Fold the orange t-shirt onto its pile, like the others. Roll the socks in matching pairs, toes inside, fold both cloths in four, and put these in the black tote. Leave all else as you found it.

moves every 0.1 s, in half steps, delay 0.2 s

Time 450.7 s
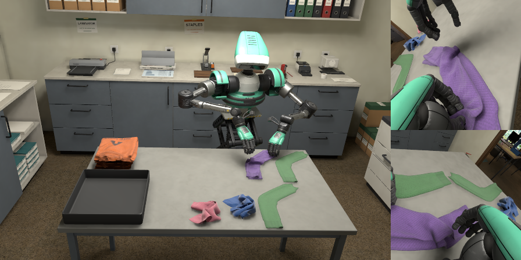C526 R580729669509599505545500411052t515514625i521580626m504581626r487581622l472583610e488679728 L621747688500600500565500576007t515466624i521445626m504444625r487447622l472445610e693706768

Lt500495500i500507498m500505500
Lt500494500m500506500
Lt500493500
Lt501489497i499505498m500504498
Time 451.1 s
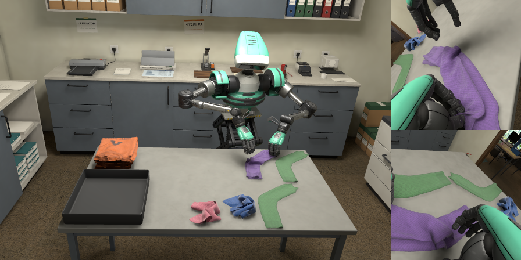C526 R580729669509599505545500411052t515514625i521580626m504581626r487581622l472583610e488679728 L621747688500600500565500576000t515464625i522450626m504449626r487453622l473451609e693706768

Lt503476491i498512495m501507496
Lt504466484i497519492m501511494
Lt505465483i498520491
Lt505465483
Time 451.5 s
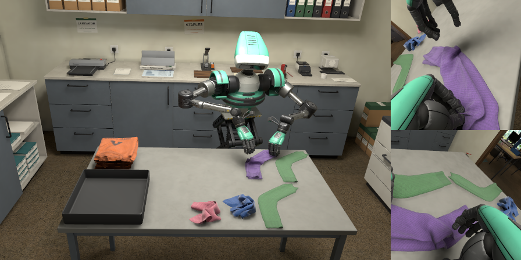C526 R580729669509599505545500411052t515514625i521580626m504581626r487581622l472583610e488679728 L621747688500600500565500576000t514463625i521450626m503451626r487453622l473451609e693706768

Lt504464483
Lm503509495
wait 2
L498494501
L498488501t505464483
L500484500
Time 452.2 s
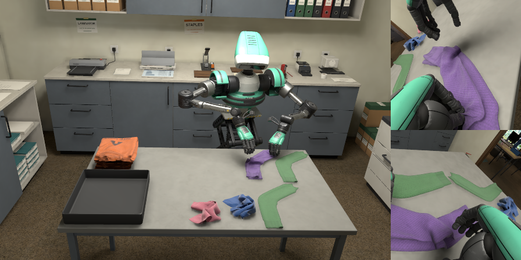C526 R580729669509599505545500411052t515514625i521580626m504581626r487581622l472583610e488679728 L621747688500600500565500576000t514463626i521450625m503453626r487453622l473451609e693706768

L500484500
L498488501
hold
L496498505
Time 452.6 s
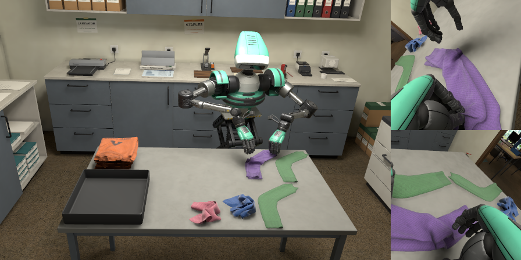C526 R580729669509599505545500411052t515514625i521580626m504581626r487581622l472583610e488679728 L621744688500600500565500576000t514463626i521450625m503453626r487453622l473451609e693705768

L492498510
L487500513
L485500514
L487500513
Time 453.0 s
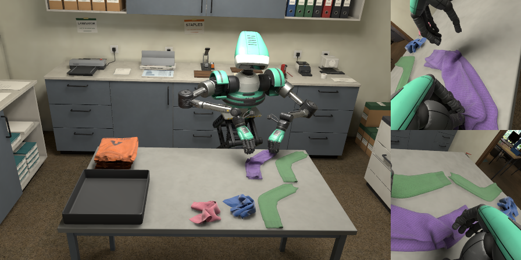C526 R580729669509599505545500411052t515514625i521580626m504581626r487581622l472583610e488679728 L620744689500600500565500576000t514463626i521450625m503453626r487453622l473451609e693705768

L490498511
hold
hold
hold
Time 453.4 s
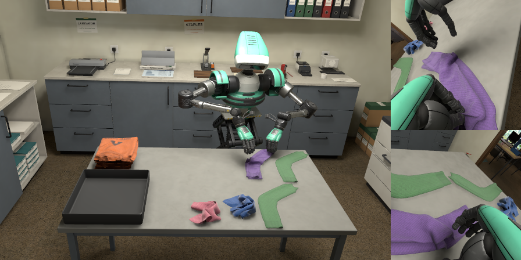C526 R580729669509599505545500411052t515514625i521580626m504581626r487581622l472583609e488679728 L617743692500600500565500576000t514463626i521450625m503453626r487453622l473451609e693706768

Lt504467485i498517492m502507496r500499500l499499501
Lt503480492i500505498m502501498r500495500l499495501
Lt501495498i500496500m501493500r500490501l501494500
Lt500501499i499490501m500491500r500490500l500493500
Li499491500m500492499r500494499
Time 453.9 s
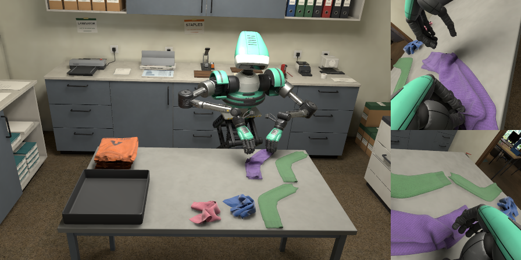C526 R580729669509599505545500411052t515514625i521580626m504581626r487581622l472583610e488679728 L617743692500600500565500576000t515462625i522449626m504451626r487450622l472448610e693706768

Lt500504500i499495499m500494500l500495500
Lt500502500i500500499m500498500l500497500
Li500502500m500501500
L501500502t500502500i500499500m500499500r500497500l500497500
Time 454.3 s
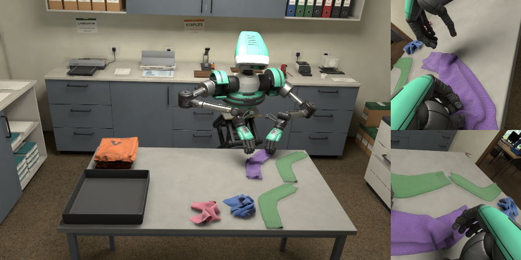C526 R580729669509599505545500411052t515514625i521580626m504581626r487581622l472583610e488679728 L617743692500600500565500576008t515464624i521440625m504441625r487442621l473441609e693706768

L502500503l500497500
L503500505t500505500i500496500m500495500r500495500l500495500
L504500507l500496500
L504500507t500505500i500496500m500495500r500496500l500495500
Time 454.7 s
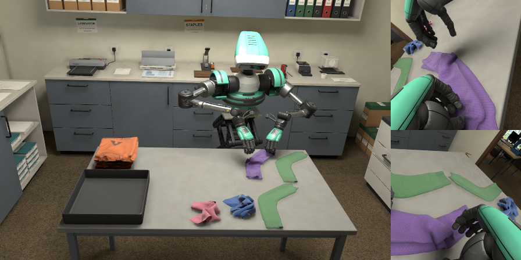C526 R580729669509599505545500411052t515514625i521580626m504581626r487581622l472583610e488679728 L617744692500600500565500576011t515466624i521440625m504440625r487440621l472438609e693706768

L503498505t500504500i500496500m500496500r500496500l500496500
L505498504t500504500i500495500m500496500r500496500l500496500
L505500504t500504500i500495500m500496500r500496500l500496500
L504500507t500504500i500496500m500496500r500496500l500496500e509494504
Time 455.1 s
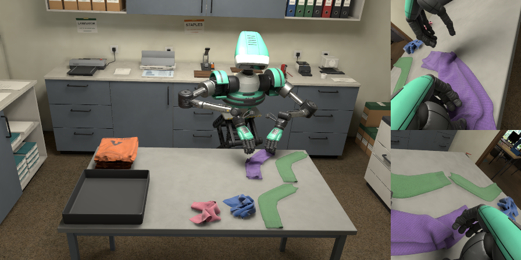C526 R580729669509599505545500411052t515514625i521580626m504581626r487581622l472583610e488679728 L619744693500600500565500576023t515472624i521434625m504434625r487434621l472432609e695706770

Re500494500 L504498507t500505500i500496500m500495500r500495500l500495500
L505498504t500505500i500496500
L503500505t500505500i500495500m500495500r500495500l500495500
L504502507t500504500
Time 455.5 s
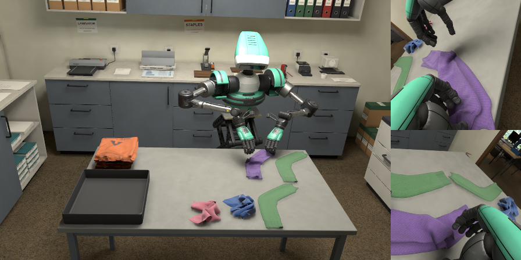C526 R580729669509599504545500411052t515514625i521580626m504581626r487581622l472583610e488678728 L620743694500600500565500576033t515477624i521429625m504429625r487428621l472426609e696704771

L506500506t500505500i500495500m500495500r500495500l500495500
L506500506t500504500
L504500507t500506500i500495500m500495500r500495500l500495500
hold
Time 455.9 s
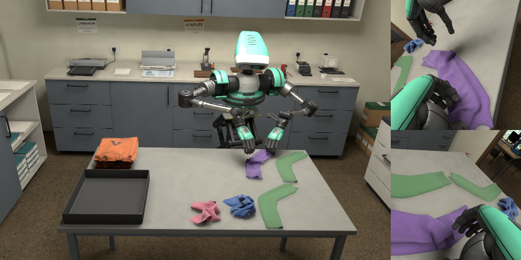C526 R580729669509599505545500411052t515514625i521580626m504581626r487581622l472583610e488678728 L621744696500600500565500576044t515483624i521423625m504423625r487423621l472421609e697704772

L501498502
hold
hold
L502498492500502500500t500498500r500501500l500501500
L504496483500504500500t500496500i500503500m500503500r500503500l500502500
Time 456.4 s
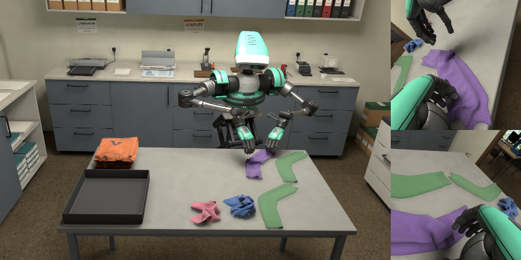C526 R580729669509599505545500411052t515514625i521580626m504581626r487581622l472583610e488678728 L621744696500600500565500576052t515487624i521420625m504420625r487420621l472418609e697704772

L503496477500508500500t501495500i500502500m500501500r500504500l500504500
L503498475500512500500t501488499i500506500m500503500r500505500l500505500
L503498475500512500500t500496500i500504500m500504500l500503500
L504496479498512501500t500497500i500505500m500505500r500505500l500504500
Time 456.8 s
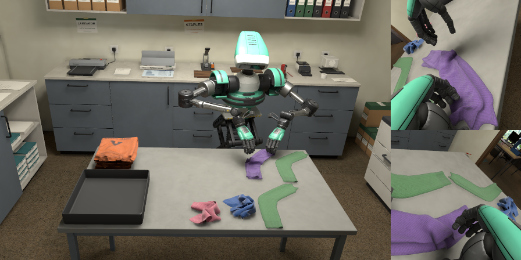C526 R580729669509599504545500411052t515514625i521580626m504581626r487581622l472583610e488678728 L621743693500600500567500574047t515483624i521422625m504421625r487422621l472420609e696704771

L504496483498512501500t500498500i500505500m500505500r500505500l500504500
L503500489500512500500t500497500i500505500m500505500r500505500l500504500
L501504494498508501500i500504500m500505500l500504500
L502510499497504502500t500496499i500503499m500501499
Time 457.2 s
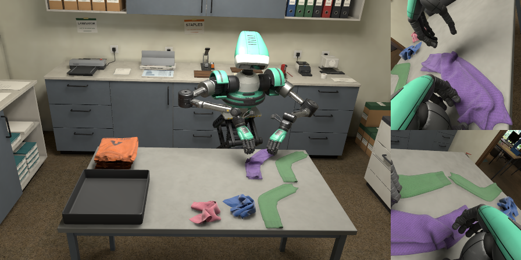C526 R580729669509599505545500411052t515514625i521580626m504581626r487581622l472583610e488678728 L622743689500600500574500567035t515477624i521428625m504426625r487428621l472425609e694703768

L503516501497502502500t501488497i500507498m500503499
L501518502498500504500t500501500i500501500m500501500r500502500l500502500
L501516502498500504500t500497500i500502500m500502500r500505500l500505500
L500512500498500504500t499506502i500496501m500500501r501500500l501500500
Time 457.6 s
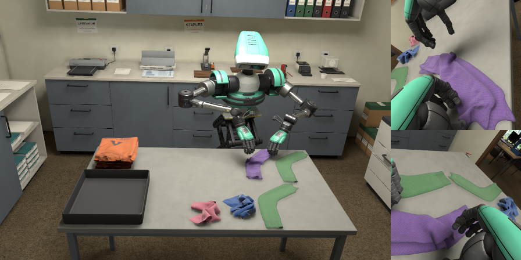C526 R580729669509599505545500411052t515514625i521580626m504581626r487581622l472583610e488678728 L623745688498600498577502564021t516469623i521435624m504431624r487431621l472429609e694705769

L498508501r500498500l500498500
L500504500498500501500
hold
L501500502t500502500
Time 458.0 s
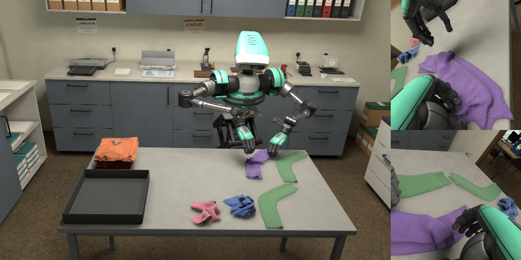C526 R580729669509599505545500411052t515514625i521580626m504581626r487581622l472583610e488678728 L622748688496600497577505564026t515473624i521433625m504431625r488432621l473430610e694706770

hold
Lt500502500
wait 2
L501500502500496500500t500503500i500499500m500499500r500499500l500499500
L500500504500494500500t500506500i500497500m500497500r500497500l500497500
L500500504500490500500t500507501i500496500m500496500r500496500l500496500
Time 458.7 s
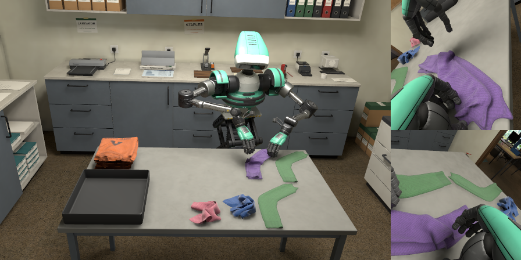C526 R580729669509599505545500411052t515514625i521580626m504581626r487581622l472583610e488678728 L622748688496600497577505564028t515475624i521432625m504431625r487431621l472429610e694706770

L501500506500488500500
L500500507502486499500t500507500i500496500m500496500r500496500l500496500
L500502507502486499500t500505500
L500502507500486500500t501507500i500495500m500495500r500495500l500495500
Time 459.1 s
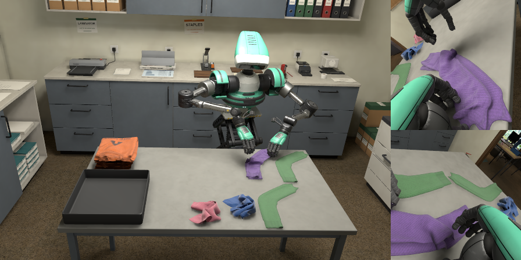C526 R580729669509599505545500411052t515514625i521580626m504581626r487581622l472583610e488678728 L623748689496600496571505570038t515481625i521428625m504427625r487427621l472425610e695706771

L502500508500486500500i500497500m500497500r500497500l500497500
L502500508502486499500t501507500i500495501m500495500r500495500l500495500
L501500506502486499500i500497500m500497499r500497500l500498500
L500500504500490500500t501505499i500496500m500497500r500496500l501497500
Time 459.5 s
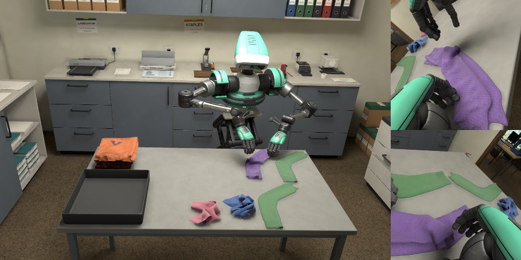C526 R580729669509599505545500411052t515514625i521580626m504581626r487581622l472583610e488678728 L623748690497600497564504577049t515487625i521423625m504423626r487422621l472420610e696707773

L502500503500492500500
Lt501501499
Lt500499500
L498500501t499496501
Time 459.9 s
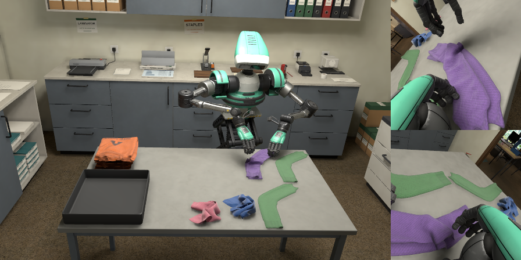C526 R580729669509599505545500411052t515514625i521580626m504581626r487581622l472583610e488678728 L623748691498600497558503582058t516492624i521419625m504419625r487418621l473416610e696707773

hold
hold
Lt500497500
hold
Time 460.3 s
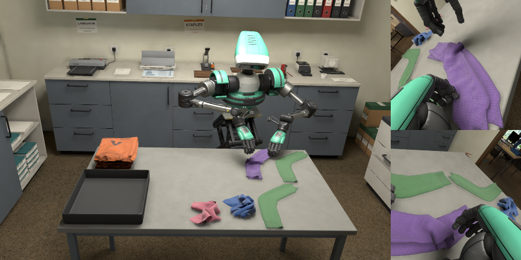C526 R580729669509599505545500411052t515514625i521580626m504581626r487581622l472583610e488678728 L623748691498600497558503582055t515488624i521419625m504419625r487418621l473416610e696707773

L500498500
L500494500t500498500
L500490500t500497500i500501500m500501500r500505500l500504500
L497488499t500493500i500504500m500503500r500507500l500506500
L493490500500502500500t501485498i500508499m500505499l500506500
L488494500503504501500t500499500i500502500m500502500r500501500l500499500
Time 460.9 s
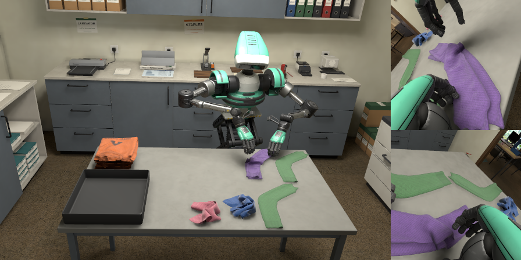C526 R580729669509599505545500411052t515514625i521580626m504581626r487581622l472583610e488678728 L623747691498600497558503582053t515486624i521419625m504419625r487419621l473417610e696707773

L486498499503504501500t499500500i500504500m500505500r500502500l500502500
L486498499503504501500t500498500m500502500
L486498499503504501500t500499500i500502500l500499499
L486498499503504501500i500501500m500502500r500504500l500503500
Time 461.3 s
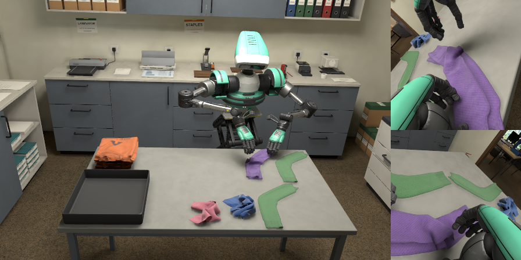C526 R580729669509599505545500411052t515514625i521580626m504581626r487581622l472583610e488678728 L621745691498600499560502580040t515480624i521425625m504425625r487425621l473422610e695707771

L483500499503504501500t500494499i500504500m500503500r500506500l500506500
L483500499504504502500t500499500i500502500m500502500r500502500l500502500
L486498499504504502500t500497500i500504500m500505500r500505500l500504500
L486498499503504501500t500499501i500504500r500505500l500504500e497494488
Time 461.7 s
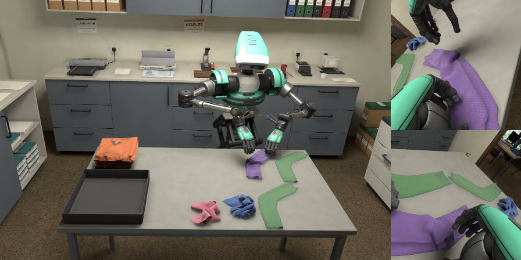C526 R580729669509599505545500411052t515514625i521580626m504581626r487581622l472583610e488678728 L617745691497600501562501578033t515476624i521428625m504427625r487430621l473427609e692707769

L486500499500504500500i500504500m500505500
L493504500500504500500t500497500i500505500m500505500r500504500l500505500
L497506499t500496500i500505500m500505500l500505500
L498508501t500495500m500504500
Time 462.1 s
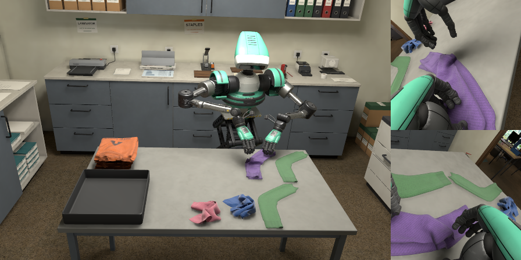C526 R580729669509599505545500411052t515514625i521580626m504581626r487581622l472583610e488678728 L614745691496600503564500577027t515474624i521432625m504432625r487434621l473430609e692707767

L498508501t500493498i500503499m500501499r500504500l500505500
L500508500t501485496i500507498m500504499r500505500l500505500
Lt502481494i500510497m500505498
Lt501487496i500507498
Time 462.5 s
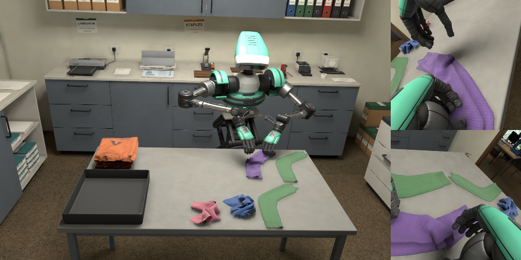C526 R580729669509599504545500411052t515514625i521580626m504581626r487581622l472583610e488678728 L614747691496600503565500576017t515469624i521437625m504437625r487437621l473436609e691707767

Lt500496499m500503500r500502500l500502500
Lt500501500i500501500m500501501r500502500l500502500
Lt499503501m500500501l500502500
Lt499505502i500500501r500502500l500502500
L499500503500498500500t499506502i500498501m500499501
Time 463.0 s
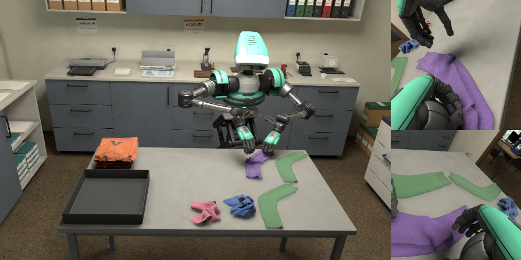C526 R580729669509599505545500411052t515514625i521580626m504581626r487581622l472583610e488678728 L614747691496600503565500576001t516458621i521443624m504442624r487443621l472441609e691707767

L499500506
L496500509500496500500r500501500l500501500
L492500514500494500500t500503501
L491500515501492502500
L491500515501492502500
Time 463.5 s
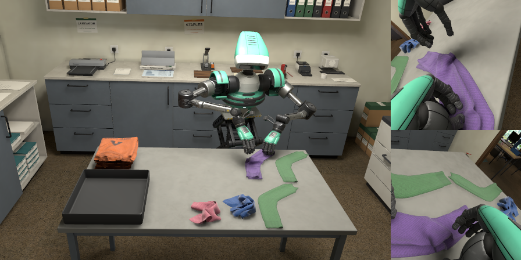C526 R580729669509599505545500411052t515514625i521580626m504581626r487581622l472583610e488678728 L613747692496600503563500578007t515463623i521441625m504441625r487445622l472443610e692708768

L491500515500492500500i500499501
L491502515502492499500
L491502515502492499500
L491500515500492500500r500501500l500501500
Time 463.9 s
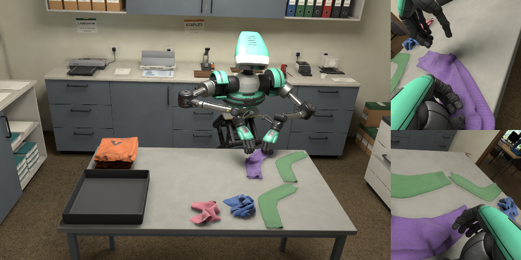C526 R580729669509599505545500411052t515514625i521580626m504581626r487581622l472583610e488678728 L612747695495600503559500581009t515465624i521441625m504441625r487445622l472443609e692709769

L492500517500492500500
L492502517500492500500
L491502515500492500500
L491500515500492500500
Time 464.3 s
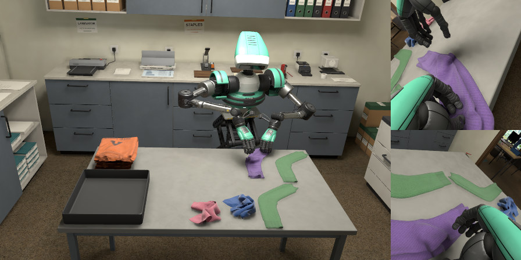C526 R580729669509599505545500411052t515514625i521580626m504581626r487581622l472583610e488678728 L610747699496600503553500585009t515465624i521441625m504441625r487446622l472444609e692710770

L491502515500494500500t500501501
L493502511500494500500
L495502508
Li500501500m500501500
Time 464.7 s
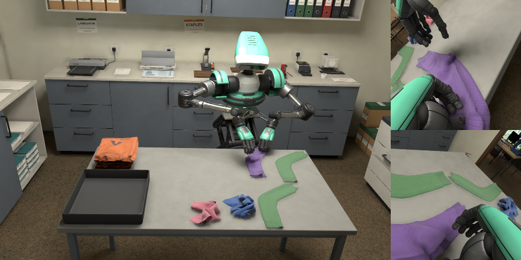C526 R580729669509599505545500411052t515514625i521580626m504581626r487581622l472583610e488678728 L608747702495600502548501588009t515465624i521441625m504441625r487446621l472444609e691711770

Lr500501500l500501500
hold
Lt501500500
Lt500499500
hold
L500498500
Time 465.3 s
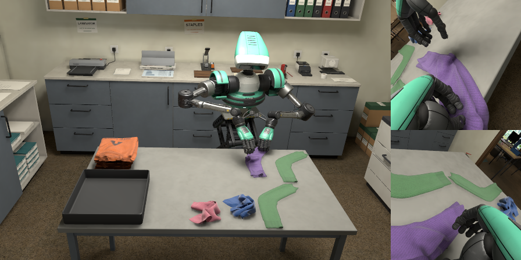C526 R580729669509599505545500411052t515514625i521580626m504581626r487581622l472583610e488678728 L607747702495600502547501588008t515465624i521442625m504442625r487447621l472445609e691711770

L500494500r500501500
L500488500m500501500l500501500
L500482500i500501500
L501480502498500501500t500501500i500501500r500499500l500499500
L502482503490500504500t500503500i500497500m500497500r500494500l500494500
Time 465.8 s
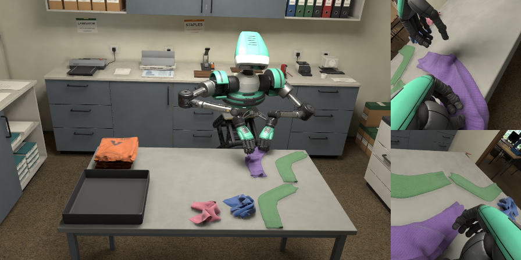C526 R580729669509599505545500411052t515514625i521580626m504581626r487581622l472583610e488678728 L607746702495600502547500588007t515464624i521442625m504442625r487448621l472446609e691711770

L504484507484500505500t500504500i500495500m500495500r500492500l500493500
L505484511483500506500t500510500i500489500m500489500r501486500l499487500
L506486513481500507500t500504500i500496500m500496500r500493500l500493500
L507488515481498507500t500507500i500494500m500493500r500491500l501492500
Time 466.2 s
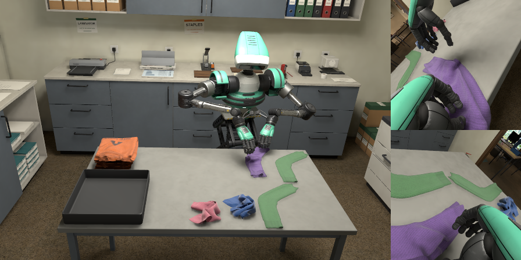C526 R580729669509599505545500411052t515514625i521580626m504581626r487581622l472583610e488678728 L608742703492599493547510588017t515469624i521437625m504437625r487439621l472438610e694711773

L507488519484498508500t500503500i500498500m500498500r500496500
L508488521484500508500t500508500i500492500m500492500r500491500l500491500
L509490523483500506500t500503500i500497500m500497500r500497500l500496500
L510492524483500506500t500507500i500493500m500493500r500493500l500492500
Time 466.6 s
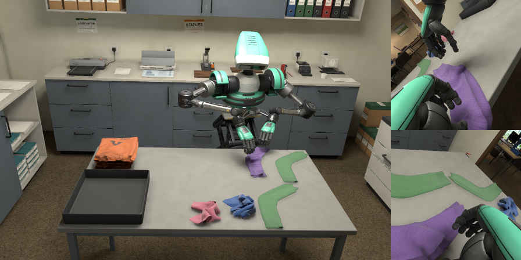C526 R580729669509599505545500411052t515514625i521580626m504581626r487581622l472583610e488678728 L609739706487597481546523586028t515475624i521432625m504432625r487431621l473430610e697712779

L509494523484500505500t500503500i500497500m500497500r500497500l500497500
L507496519487500506500t500508500i500492500m500492500r500492500l500492500
L503498512
L501500506498500501500
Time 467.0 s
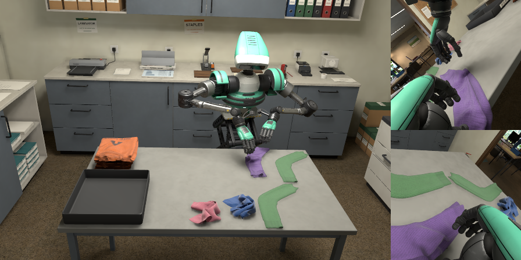C526 R580729669509599505545500411052t515514625i521580626m504581626r487581622l472583610e488678728 L611737711483593468544536582043t515482624i521424625m504424625r487423622l472421610e702712791

hold
hold
hold
L508500509492500502500t500501500
L513502520485500507500i500499500m500499500r500499500l500499499e518492545
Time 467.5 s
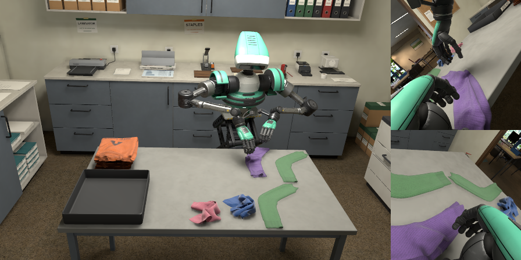C526 R579729669509599505545500411052t515514625i521580626m504581626r487581622l472583610e488678728 L611737712482593468544537582051t515486624i521420625m504420625r487419622l473417610e703712792

L517506532478498511500e520490567
L519508535474498516500t500501500i500499500e516492584
L519510535472500515500i500499500l500499500e508498589
L515512533472500515500t500502500i500499500m500499500r500499500
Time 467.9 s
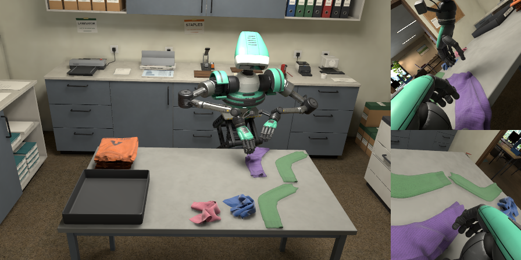C526 R580729669509599505545500411052t515514625i521580626m504581626r487581622l472583610e488678728 L614738716477587456541549577053t515487624i521419625m504419625r487418622l472417609e707710805

L511514526472500515500i500499500
L510514520472500515500i500499500r500499500l500499500
L507516515475500513500i500499500r500499500
L499510510477502512500
